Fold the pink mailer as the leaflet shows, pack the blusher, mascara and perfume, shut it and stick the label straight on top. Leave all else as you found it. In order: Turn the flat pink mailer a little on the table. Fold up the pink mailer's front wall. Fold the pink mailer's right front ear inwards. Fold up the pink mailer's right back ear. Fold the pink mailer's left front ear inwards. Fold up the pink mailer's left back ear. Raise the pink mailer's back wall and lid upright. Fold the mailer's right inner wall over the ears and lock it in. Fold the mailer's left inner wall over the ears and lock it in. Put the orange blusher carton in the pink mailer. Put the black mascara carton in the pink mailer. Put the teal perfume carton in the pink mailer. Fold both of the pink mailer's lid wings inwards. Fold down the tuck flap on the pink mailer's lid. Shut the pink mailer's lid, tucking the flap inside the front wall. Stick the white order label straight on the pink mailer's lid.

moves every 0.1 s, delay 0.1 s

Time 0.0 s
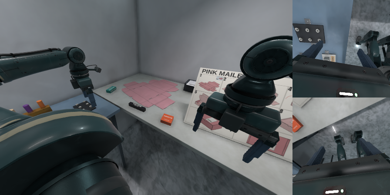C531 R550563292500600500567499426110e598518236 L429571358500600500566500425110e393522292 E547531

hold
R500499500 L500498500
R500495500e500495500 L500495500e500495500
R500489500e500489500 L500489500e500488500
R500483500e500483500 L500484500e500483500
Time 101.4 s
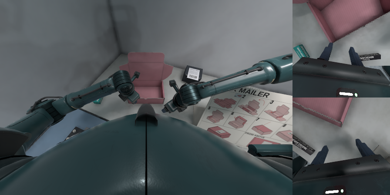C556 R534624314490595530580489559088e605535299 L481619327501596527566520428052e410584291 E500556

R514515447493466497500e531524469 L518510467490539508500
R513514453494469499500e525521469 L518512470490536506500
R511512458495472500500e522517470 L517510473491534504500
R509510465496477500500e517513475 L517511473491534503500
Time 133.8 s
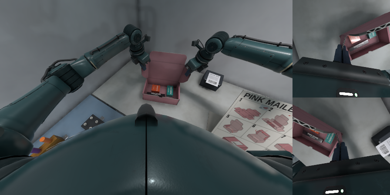C555 R560602358490596526590497544002e616542288 L499601371518596522569503428002e432562312 E500556

R488505492506537503500 L509504489504463496500
R489506492508533503500 L508505489506467495500
R490508491511529503500 L506507489509472494500
R493512488515520502500 L503510487514480494500
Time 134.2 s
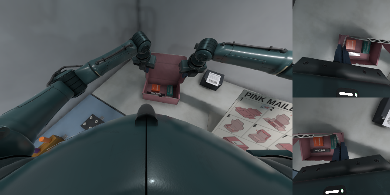C556 R555602354504592538600498493002e614541291 L503601366509592537596501473002e433567310 E500556

R496515486518511500500 L500513486517489495500
R499517485519504498500 L498515486519496496500e481518484
R500518485518501497500 L496515487519499497500
R501518487516499497500 L496515489518501498500
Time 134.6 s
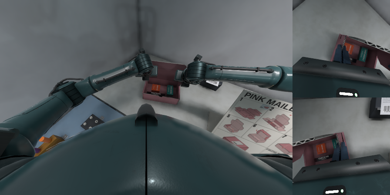C555 R552607349513578561597503474002e614548290 L504606360509578561600496491002e428576304 E500556

R501517489514499497500 L496514492516501499500
R502512493508500498500 L497510495509500500500
R502507497
L499502501499499501500
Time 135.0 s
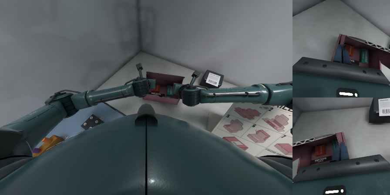C555 R551612345516561578597505477002e613556288 L503611356513562578599494488002e422583298 E500556

R502504499498500501500
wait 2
R502512495507500498500 L498509498508500501500
R502520492516499496500 L497517495518500500500
R502524491520499495500e491527496 L496521493522500499500e494518482
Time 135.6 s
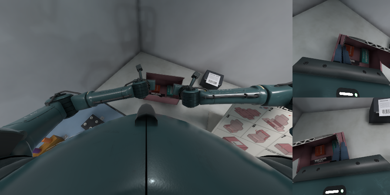C555 R551613345516557580597504477002e613558288 L503612356514558580599495487002e421584297 E500556

R502522493519499496500e489525498 L497519495520499499500e498515484
R501519494515499497500 L498516497516499498500e502513487
R501514496510500498526 L498512498511499499526
R502506497502500500500 L499504501
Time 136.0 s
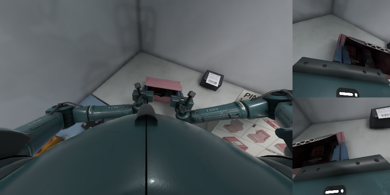C556 R551620342518530594598504480002e608569287 L502620352517531594599495484002e419591289 E500556

R502500499496499500500 L501498501497499501500
R502495502493500500500 L501494501493499502500
R501494500492500500500 L500493500492500502500
R502492495493499501500 L498492495493502501500
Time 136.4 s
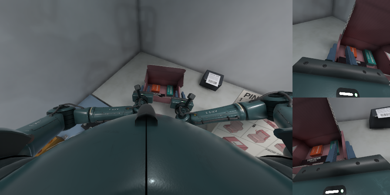C556 R551621341518531593598503480028e608569287 L502620353515531594599496485028e419591289 E500556

R506492489492498501540 L494491491493502498517
R521492487488497503540 L485490493488503488500
R535493490482496506540e540459467 L477490497481505478500e455479492
R540496501476496509540 L474490500476505472500e448471489
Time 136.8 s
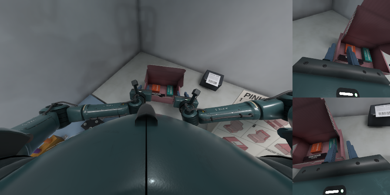C556 R555618338514544589598503483038e616562282 L499616350521543588598488483040e413588289 E500556

R535498514473495511540 L476490502474505469500e452467488
R525500525476495512534 L484490503476504472500
R516502531479496511500 L490489503478503477500
R510503533480496510500 L495489503480503480500e482469504
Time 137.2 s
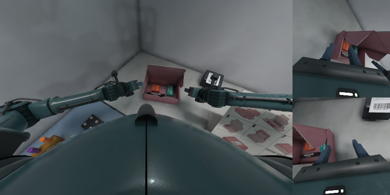C555 R570617342500573568599511488074e628544269 L489612351547557567583445488045e394575285 E500556

R506503531482496509500 L497488503481502481500
R504503527484497508500 L500488503481502483500
R504504524485497507500e488501520 L502488502482503484500
R500505522485496507500e486511521 L503487503482502484500e499488505
